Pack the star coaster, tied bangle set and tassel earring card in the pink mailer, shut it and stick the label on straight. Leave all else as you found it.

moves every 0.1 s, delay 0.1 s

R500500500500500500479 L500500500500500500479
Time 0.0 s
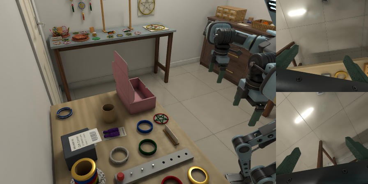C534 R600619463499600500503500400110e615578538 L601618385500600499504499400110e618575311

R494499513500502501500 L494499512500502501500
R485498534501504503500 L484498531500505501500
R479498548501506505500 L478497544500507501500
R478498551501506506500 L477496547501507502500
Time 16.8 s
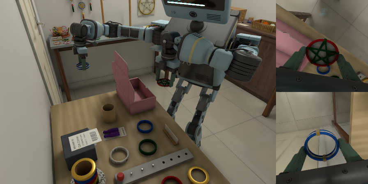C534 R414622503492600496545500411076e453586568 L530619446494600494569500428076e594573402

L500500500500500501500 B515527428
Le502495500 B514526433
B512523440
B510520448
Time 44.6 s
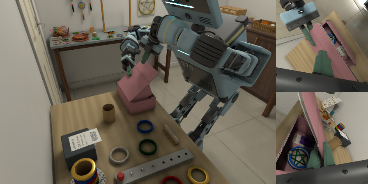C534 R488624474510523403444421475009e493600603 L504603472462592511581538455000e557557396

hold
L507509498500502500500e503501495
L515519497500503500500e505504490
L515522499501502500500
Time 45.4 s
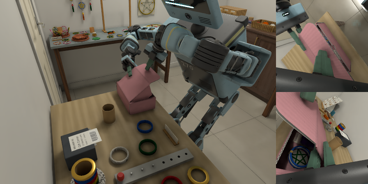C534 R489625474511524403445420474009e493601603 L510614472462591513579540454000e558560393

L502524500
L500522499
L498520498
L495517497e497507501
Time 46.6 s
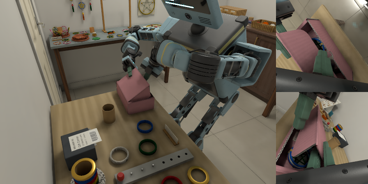C534 R489626474508520402452415478008e494602604 L506632470462592513579539453000e554570392

R507509501495499510500 L502507501
R506510501496499509500 L502503502
R505509501497499508500 L503498502
R503507501498499505500 L504484502
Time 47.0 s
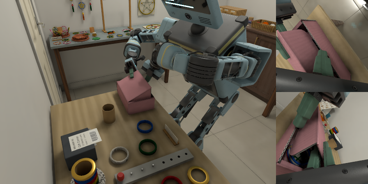C534 R490629475505514401465408485008e498609605 L508636471463592512580538453000e554572393

L504470502
L499463498e508480498
L493467492e509482497
L483483482e508495492
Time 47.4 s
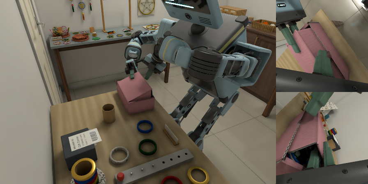C534 R491630475505512401470406487008e499612605 L510625471462592512579539453000e556566392

L477500475e507506488
L483511479
L492514488
L497508496
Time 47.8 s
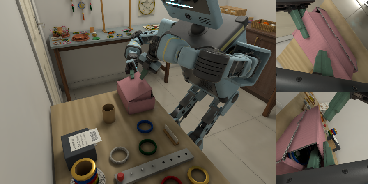C534 R491630475505512401470406487008e499612605 L502623462463592513580539453000e559567388

L499503499
hold
hold
R501502502501500499511
R501502504
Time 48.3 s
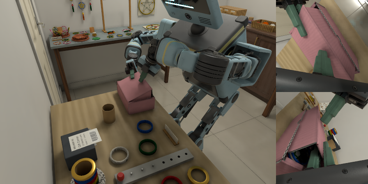C534 R491630475505512401470406487008e499612605 L501625461463592513579539453000e559568387

R500501510
R499498515
R499498517
R499498516
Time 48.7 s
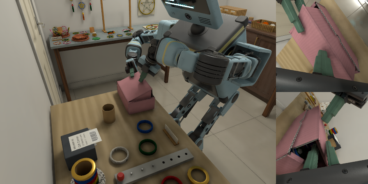C534 R491630479505513401469406486020e503611609 L501625461463592513579539453000e559568387

R499497516
R500497516499499500500
R500497516
R498497516e519504510
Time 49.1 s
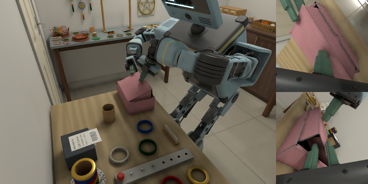C534 R491629487506513401469406486019e509608614 L501625461463592513579539453000e559568387

R499498516e521507509
R499498517e524511509 L501502500
R498497522e529512510 L503507501
R498497522e529512509 L505513502
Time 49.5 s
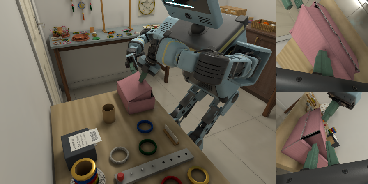C534 R490628494506513401469406486019e518611618 L502625461462592513579539453000e559568387

R499499512e517508505 L505517502
R500500503 L504518502
L503518502
L502515501
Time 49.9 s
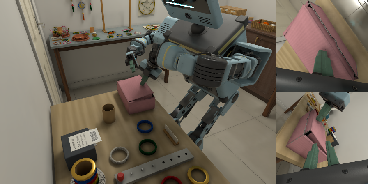C534 R490627500506513401469406486019e526614620 L503632462462592512579539453000e558571387

L502511501
L501507500
L500503500
hold
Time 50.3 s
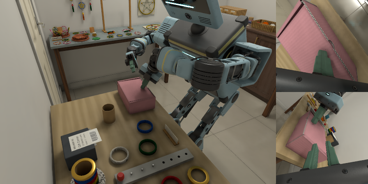C534 R490627500506513401469406486019e526614620 L504637462462592512579539453000e557574387

hold
R500498500 L500500500
R500493500e505507498 L500494500e499512498
R500486500e509510495 L499486500e500519497
R500480499500500501500e509506494 L499479499e501514498
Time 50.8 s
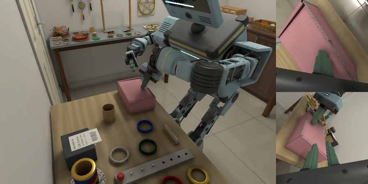C534 R490625500506513401469406486019e527616620 L504635463463592512580539453000e557576387

R500475499e507501494 L499474499499500501500e501508500
R500474500e505497495 L499474500e501505502
R500477500e504494496 L500477500e502500503
R500479500e504492496 L500479500e502497503
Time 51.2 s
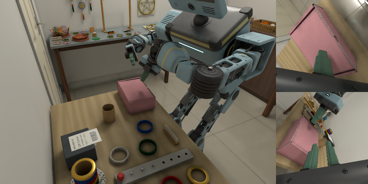C534 R490614500506513401470406486019e530616618 L504624462462592512579539453000e557581387

R500479500e504491496 L500479500e503496504
R500478500e504491495 L500478500e503496504
R500478500e504491495 L500478500e503498505
R500481500e505492494 L500481500e504501507
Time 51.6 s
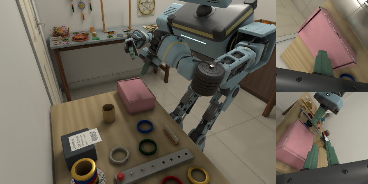C534 R490604500506513401470406486019e532612615 L504614462462592512579539453000e559579388

R500487500e507493493 L500487500e506504508
Re507499493 L500495500501500500500e505511508
R500501500 L500501500e503514505
R500501500500500499500 L500502500
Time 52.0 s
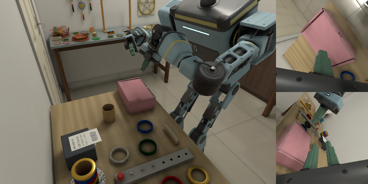C534 R490600500506513401469406486019e534610612 L504610462463592513579539453000e561581391

L499498500500500500500
hold
L500499500500500500528
R502500499504498502500 L495502488502498502500
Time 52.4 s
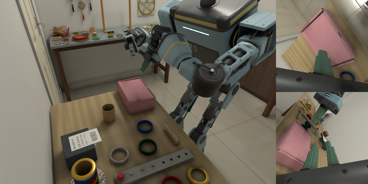C534 R490600500506513401469406486019e534610612 L504610462463592513579539453000e561583392

R504501497511496505500 L488505469505494505500
R505502495515494507500 L484507456507492507500
R506503495516493507500 L482508453507492508500
R506503496516493506500 L482508454507492508500
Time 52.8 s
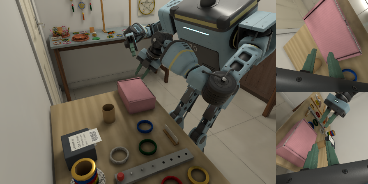C534 R491601498511530405478408468019e526602615 L499612448454588516580548463028e569587385

R505502497516494507500 L482507455507492508500e530509481
R505502497515494507500 L484506458506492507500e526507484
R505501497513494505500 L486505463505493506500e521507489
R504501498512495504500 L487506467505494506500e518507492
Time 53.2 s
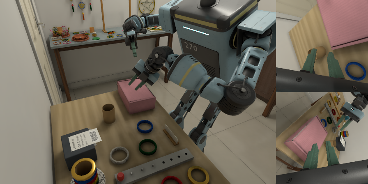C534 R494602497516552416491416446019e512582616 L491615429443580518577560478028e582592376

R502500500510496504500 L489504471505495506500
R501501500509497504500 L491504474504495504500
R502501499508497504500 L491503477504496504500
R502501499508497504500 L491503477504496504500
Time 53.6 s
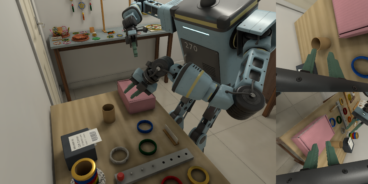C534 R495602496517565426499425433019e504551611 L487617417436574519574567488028e589594374

R503501499510496504500 L489505469504494505500
R504501498514494506500 L485506459506493507500
R504501497516493507500 L483508454507492507500
R504500497516493507500 L483507453507491508500e507504499
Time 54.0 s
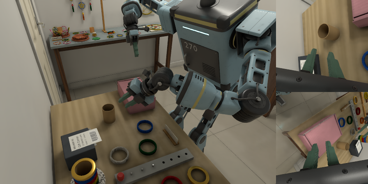C534 R497603496516579441510439421019e500534601 L481620401428567519568573501028e593597373

R504500498516493506500 L483507454507492508500
R504500499516493506500 L483507453507492508500
R504500499516494507500 L483508454507492508500
R503500499515494507500e500479465 L484507455507492507500
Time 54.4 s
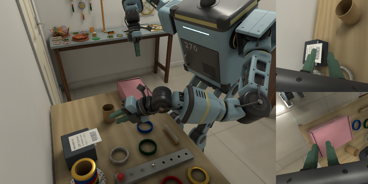C534 R499603495512592463524461411019e497516584 L473623381419556516558580517028e595599373

R503500499515493506500e494491470 L489504469505494505500
R503499499516493506500e491497471 L496501489
R503498499516493507500e491498469
R503499498515494507500e492500470
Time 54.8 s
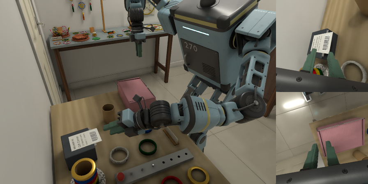C534 R500603494505599488536487408019e496510569 L470624370414550514552582525028e593601375

R502499498510496505500
hold
hold
hold
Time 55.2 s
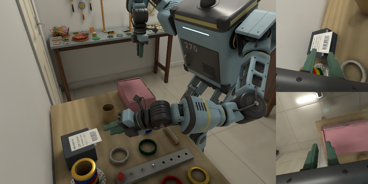C534 R501602493499600500541500409019e494509560 L470624370414550514552582525028e593601375

hold
R500500500
hold
R500500501
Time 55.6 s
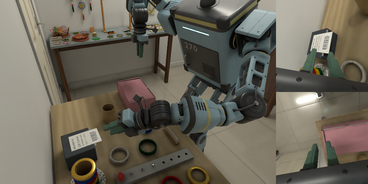C534 R501602494499600500541500409019e494509560 L470624370414550514552582525028e593601375

hold
hold
L499500500
R499500502 L498500502
R498500504 L497500505 B500502502
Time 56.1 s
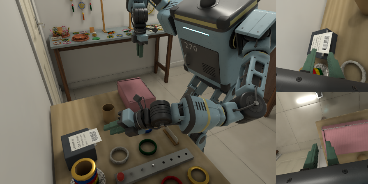C534 R501602494499600500541500409019e494509560 L470624370414550514552582525028e593601375

R498500507 L496500508 B501505503
R498500509501501500500 L494500509500501500500 B502507504
R497500511e499505514 L492500512 B502508506
R496500514500502500500 L490500516500502500500 B502510507
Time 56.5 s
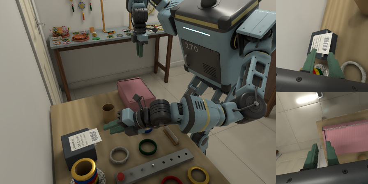C534 R501602494499600500541500409019e494510561 L469624371414550514552582525028e592601374

R496500517 L489499519 B502511507
R496499518500502500500 L488499520500502500500 B502513508
R495500519 L487500521500502500500e488498506 B502514509
R495500520500502500500 L486501523500502500500 B503514510
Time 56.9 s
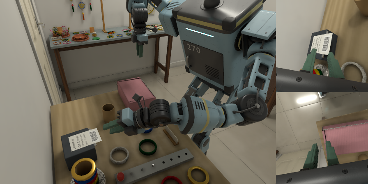C534 R501602494500600500540500409019e495512563 L469624371415550514552582525028e593602372

R494500521500502500500 L486500524500502500500 B503515510
R493500523500502500500 L485500525500502500500 B503515510
R495500522501502500500 L486500524500502500500 B503515510
R495500522501502500500 L486500524500502500500 B503515510
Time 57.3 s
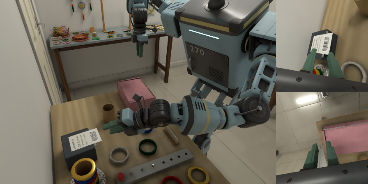C534 R500602494500600500541500409019e498517565 L469624371414550514552582525028e593602369

R494500521500502500500 L486500523500502500500 B503515510
R495500519500502500500 L487500522500502500500 B503514509
R495500518500502500500 L488500521e488497508 B503513508
R495500517 L489500519500501500500 B502512508
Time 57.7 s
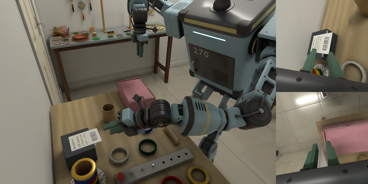C534 R501602494500600500541500409019e501524568 L469624371415550514552582525028e593602367

R496500514500501500500 L490499516500502500500 B502510507
R497500512 L492500513 B502508506
R498500510501501500500e502514511 L493500511500501500500 B501507504
R498500507 L495500508 B501505503
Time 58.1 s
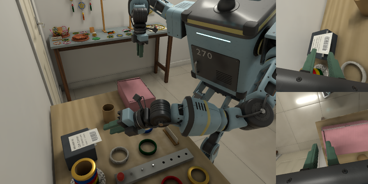C534 R501602494500600499541500409019e503531570 L469624370415550514552582525028e593601366

R499499504 L498499505 B501503502
R499500502
hold
hold
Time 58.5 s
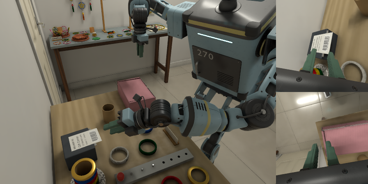C534 R501602494500600500541500409019e504534570 L470624370414550514552582525028e593601365

L500500500
hold
hold
L499502500
L497513502
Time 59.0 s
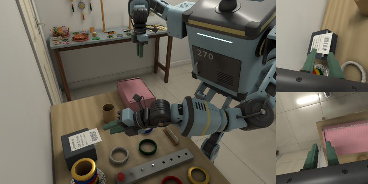C534 R501602494500600500541500409019e504534570 L469624370415550514552582525028e593601366

L494525504
L491529505500499500500
L490525504
L489516503
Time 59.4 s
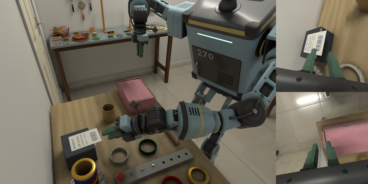C534 R501602494500600500541500409019e504534570 L466634372414550513552582526028e591604370

L486506502
L484500501
L485500501
L490500500
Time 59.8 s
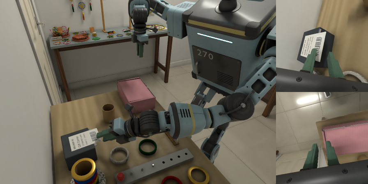C534 R501602494500600500541500409019e504534570 L460637373414550513552582526028e584602376

L495499500500500500472
L498494499
L499488500
L499490499
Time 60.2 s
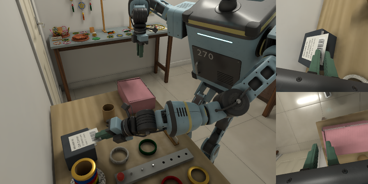C534 R501602494500600500541500409019e504534570 L458635373414550513552582526006e581600379

hold
hold
hold
hold
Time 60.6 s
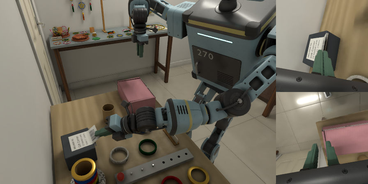C534 R501602494500600500541500409019e504534570 L458633373414549513550583525000e581599378

hold
L501490500
L502476500
L503467502e505488484
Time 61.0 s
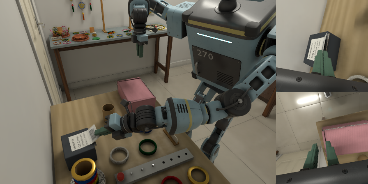C534 R500602494500600500541500409019e504534570 L457630373414549513551582526000e581599378

L505470504500500500500
L512477512498501505500
L521484520496502510500
L530489528495503513500
